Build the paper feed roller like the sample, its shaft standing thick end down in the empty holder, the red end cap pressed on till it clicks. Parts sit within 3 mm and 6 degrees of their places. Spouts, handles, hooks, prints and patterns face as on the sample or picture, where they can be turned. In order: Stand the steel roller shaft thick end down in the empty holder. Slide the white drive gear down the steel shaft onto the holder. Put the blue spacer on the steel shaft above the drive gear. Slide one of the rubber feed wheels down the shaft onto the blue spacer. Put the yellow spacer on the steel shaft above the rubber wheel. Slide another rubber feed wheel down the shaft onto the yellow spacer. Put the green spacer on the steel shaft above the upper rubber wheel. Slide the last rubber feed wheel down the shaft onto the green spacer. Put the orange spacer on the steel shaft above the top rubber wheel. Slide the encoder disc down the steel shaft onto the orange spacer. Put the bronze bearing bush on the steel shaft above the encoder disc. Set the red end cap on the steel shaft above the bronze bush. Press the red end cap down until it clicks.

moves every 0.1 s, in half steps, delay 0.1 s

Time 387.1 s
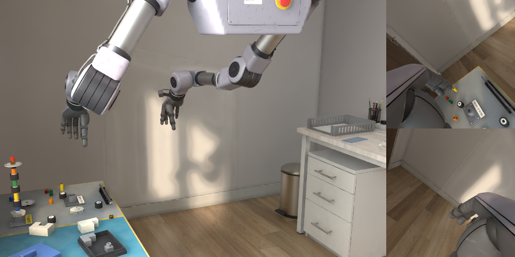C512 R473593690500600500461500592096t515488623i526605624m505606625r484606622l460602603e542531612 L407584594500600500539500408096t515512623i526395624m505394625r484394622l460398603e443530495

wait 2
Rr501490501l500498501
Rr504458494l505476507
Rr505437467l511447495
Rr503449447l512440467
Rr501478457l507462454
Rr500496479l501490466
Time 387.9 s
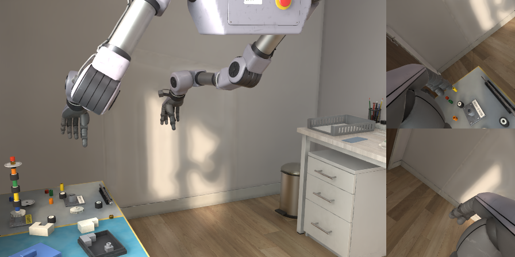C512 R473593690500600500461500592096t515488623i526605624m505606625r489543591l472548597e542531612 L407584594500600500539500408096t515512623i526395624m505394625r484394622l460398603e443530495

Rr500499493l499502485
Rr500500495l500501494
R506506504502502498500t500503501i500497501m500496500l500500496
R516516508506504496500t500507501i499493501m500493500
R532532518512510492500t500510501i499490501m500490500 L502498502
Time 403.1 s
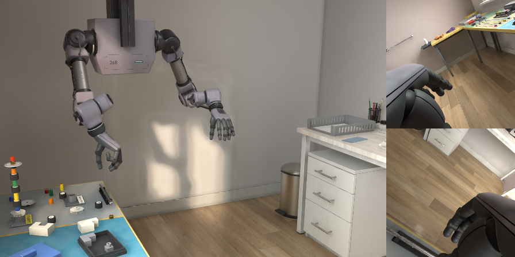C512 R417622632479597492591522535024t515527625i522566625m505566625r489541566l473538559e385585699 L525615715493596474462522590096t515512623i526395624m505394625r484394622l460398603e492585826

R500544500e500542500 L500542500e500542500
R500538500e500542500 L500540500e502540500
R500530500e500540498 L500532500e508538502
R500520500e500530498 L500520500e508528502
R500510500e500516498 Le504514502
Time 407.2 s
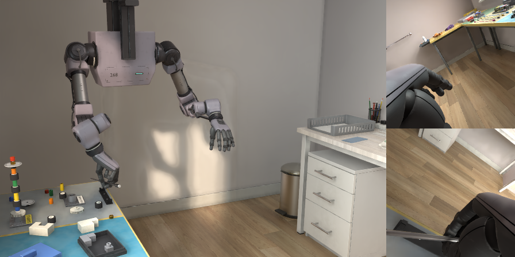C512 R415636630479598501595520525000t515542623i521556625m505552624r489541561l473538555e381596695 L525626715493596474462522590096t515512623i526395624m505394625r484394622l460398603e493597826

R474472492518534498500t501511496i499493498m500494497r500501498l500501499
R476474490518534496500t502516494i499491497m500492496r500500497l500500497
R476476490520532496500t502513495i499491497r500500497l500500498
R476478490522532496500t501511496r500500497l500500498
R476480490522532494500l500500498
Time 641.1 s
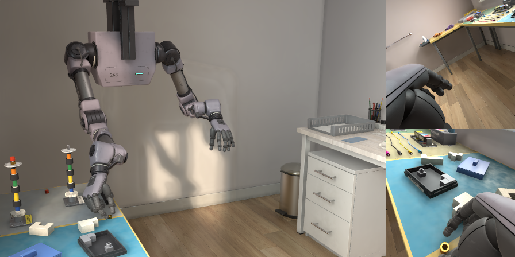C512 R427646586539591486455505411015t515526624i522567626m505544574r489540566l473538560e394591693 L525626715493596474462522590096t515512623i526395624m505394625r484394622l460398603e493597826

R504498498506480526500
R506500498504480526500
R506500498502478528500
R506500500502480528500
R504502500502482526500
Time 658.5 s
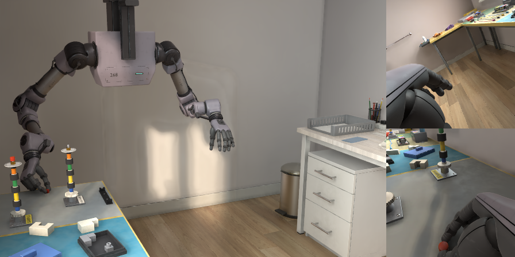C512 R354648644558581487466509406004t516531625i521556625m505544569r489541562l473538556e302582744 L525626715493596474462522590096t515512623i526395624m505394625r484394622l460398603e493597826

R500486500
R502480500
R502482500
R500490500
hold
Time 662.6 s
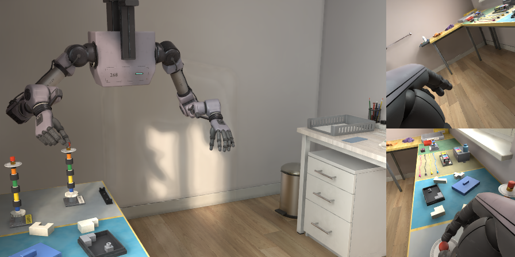C512 R385595619562578509492518402004t515531624i521557625m505544569r489541562l473538556e312581704 L525626715493596474462522590096t515512623i526395624m505394625r484394622l460398603e493597826

R500502500t500499500i500501500
hold
Rt500499500i500501500
Rt500499500i500501500
R500496500t500497500i500503500
R500490500t500494500i501508500m500500501r500500501l500500501
R500480500t500491500i501512500m500500503r500500502l500500502
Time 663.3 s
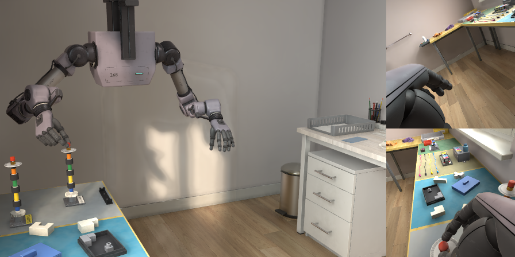C512 R385595619562578509492518402007t515529625i521559625m505544569r489541562l473538556e312581704 L525626715493596474462522590096t515512623i526395624m505394625r484394622l460398603e493597826

R500474500t500490500i501513500m500500504r500500503
R500470500t500491500i501511500l500500502
R500472500t500495500m500500502
R500482500t500499500r500500501
hold
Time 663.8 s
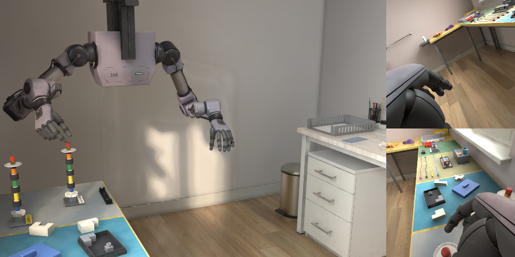C512 R385588620562578509491518402028t515516625i523575625m505544573r489541565l473538559e310577702 L525626715493596474462522590096t515512623i526395624m505394625r484394622l460398603e493597826

hold
hold
Rt505502500i500504500m500500501
Rt530517498i502520499m500499515r500499507l500500502
Rt550539485i504541491m500529546r500506532l501499514
Rt547558468i506556476m500581544r497546553l496522540
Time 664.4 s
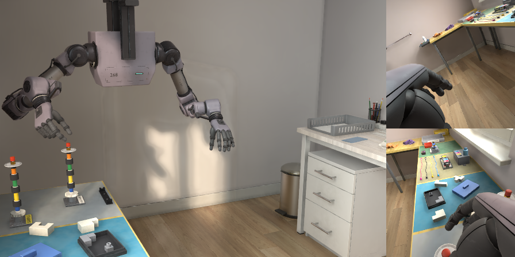C512 R385587619562578509492518402027t524521625i524583626m505543578r489540567l473538560e309576701 L525626715493596474462522590096t515512623i526395624m505394625r484394622l460398603e493597826

Rt518565456i505545474m500602514r492598528l487565537
Rt487553463m500576486r492590502l483581511
Rt482529480i501509491r495553482l487559488
Rt489510494m500510491l495523486
Rt496503499m500507493r499507493l498507493
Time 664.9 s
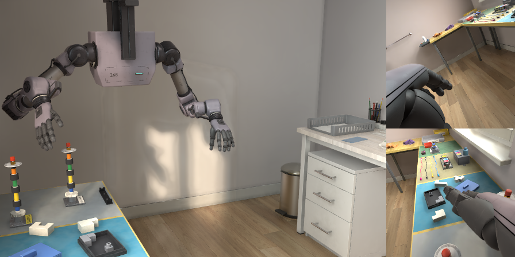C512 R385587619562578509492518402028t557602575i530643598m505648608r481638604l457616591e309576701 L525626715493596474462522590096t515512623i526395624m505394625r484394622l460398603e493597826

R500502500498498502500r499506494l499504495
R500502498494496506500l499503496
R498504498488494510500
R500506498482490514500m500501499
R502510496476488518500
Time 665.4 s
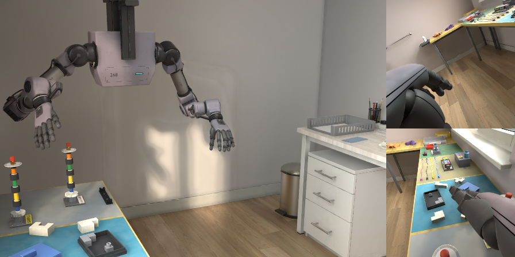C512 R384588619558582506494511401030t555604575i530643597m505654602r480644598l456622585e311579702 L525626715493596474462522590096t515512623i526395624m505394625r484394622l460398603e493597826

R506512494474488520500m500501499
R508514494472488520500m500501499
R510514494470488522500
R514516494472490524500
R518518492472492524500
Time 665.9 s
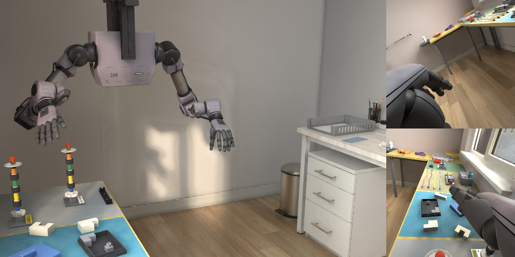C512 R385591617543590492504489401030t555604575i530643597m505655600r480644598l456622585e321589706 L525626715493596474462522590096t515512623i526395624m505394625r484394622l460398603e493597826

R520520488472494522500
R522522488470494524500
R524526488470494524500
R528534488470496524500
R526546488474498522500
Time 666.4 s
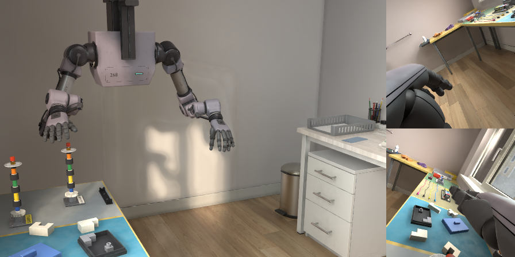C512 R390597613525592470516465408030t555604575i530643597m505655600r480644598l456622585e344603714 L525626715493596474462522590096t515512623i526395624m505394625r484394622l460398603e493598826

R524560492480500518500
R516562494486500512500
R508550498492500506500
R500534498
R498526500
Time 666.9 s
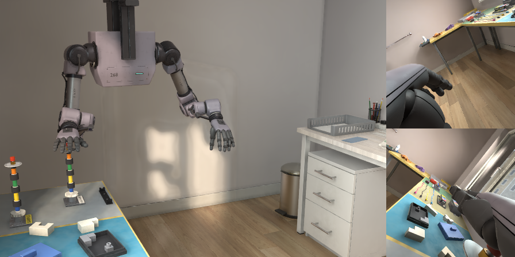C512 R395610611512588455522453414030t555604575i530643597m505655600r480644598l456622585e359609725 L525626715493596474462522590096t515512623i526395624m505394625r484394622l460398603e493597826

R500520504
R500522506
R500530506
R500536508
R500544510
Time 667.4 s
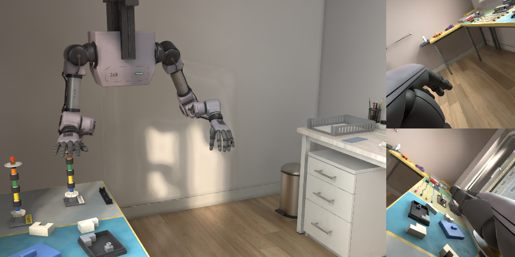C512 R394613611511588454523453415030t555604575i530643597m505655600r480644598l456622585e359609726 L525626715493596474462522590096t515512623i526395624m505394625r484394622l460398603e493597826

R498550512
R498552512500500496500
hold
hold
hold
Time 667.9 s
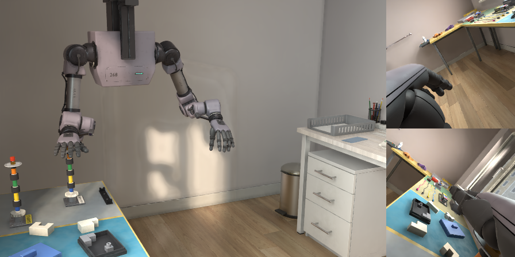C512 R394614611510589455524454414030t555604575i530643597m505655600r480644598l456622585e359609727 L524626714493596473462522590096t515512623i526395624m505394625r484394622l460398603e492597826

R500538506
R502524504
R502498500
R504470500
R508446512496500490500
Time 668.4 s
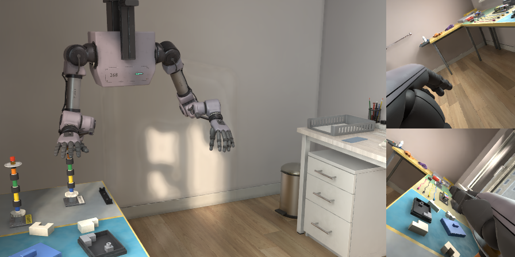C512 R394614612510590457524456414030t555604575i530643597m505655600r480644598l456622585e359609725 L525626715493596474462522590096t515512623i526395624m505394625r484394622l460398603e493598826

R512436528498500486500
R518448546500500484500
R524462556502500482500
R526472562504500482500
R524480560506500482500
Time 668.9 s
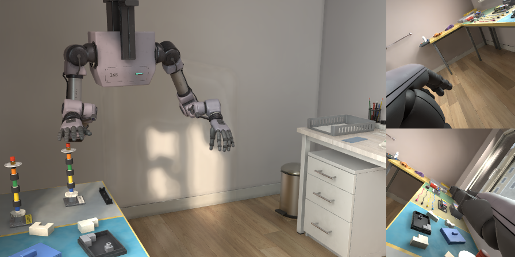C512 R399600622522587457517453414030t555604575i530643597m505655600r480644598l456622585e364610732 L525626715493596474462522590096t515512623i526395624m505394625r484394622l460398603e493597826

R520490548504500486500
R514494532504500490500
R506498514
R502498504500500498500
hold
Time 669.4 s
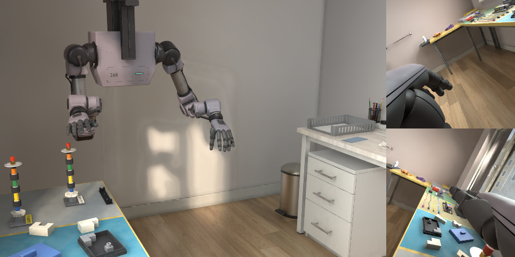C512 R403597631529586459513454412030t555604575i530643597m505655600r480644598l456622585e369611738 L525626715493596474462522590096t515512623i526395624m505394625r484394622l460398603e493597826

R500502500
R498500498
R490490496
R478476492
R462458484
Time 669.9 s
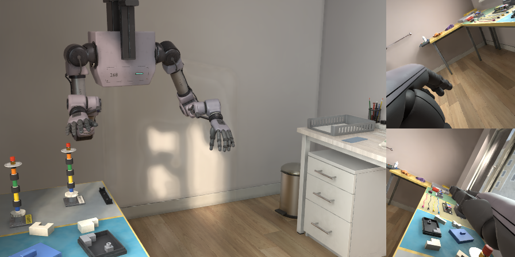C512 R403597631530586459513454412030t555604575i530643597m505655600r480644598l456622585e368611738 L525626715493596474462522590096t515512623i526395624m505394625r484394622l460398603e493597826

R450446478
R454450480
R468466486
R486486494
hold
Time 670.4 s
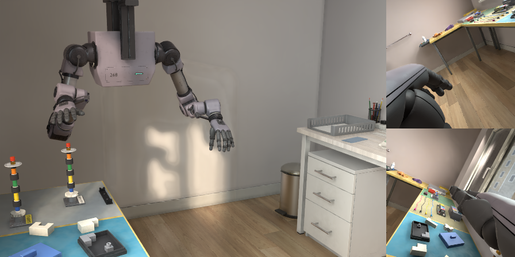C512 R392586626530586459513454412030t555604575i530643597m505655600r480644598l456622585e345606724 L524626715493596474462522590096t515512623i526395624m505394625r484394622l460398603e493597826

hold
hold
R500500500
hold
hold
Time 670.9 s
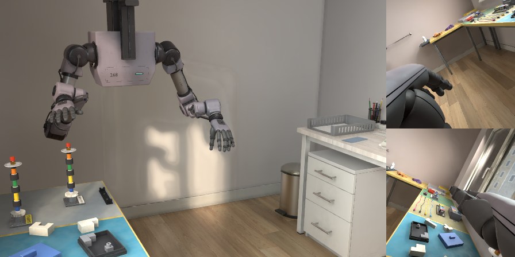C512 R392585626530586459513454412030t555604575i530643597m505655600r480644598l456622585e343606723 L525626715493596474462522590096t515512623i526395624m505394625r484394622l460398603e493597826

hold
hold
hold
hold
hold
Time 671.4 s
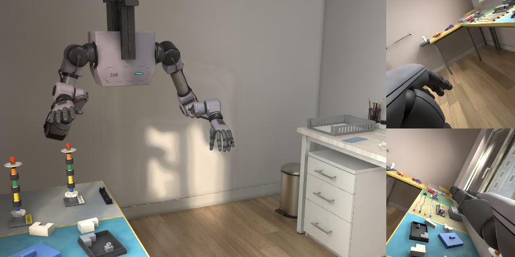C512 R392585626530586459513454412030t555604575i530643597m505655600r480644598l456622585e343606723 L525626715493596474462522590096t515512623i526395624m505394625r484394622l460398603e493597826

done
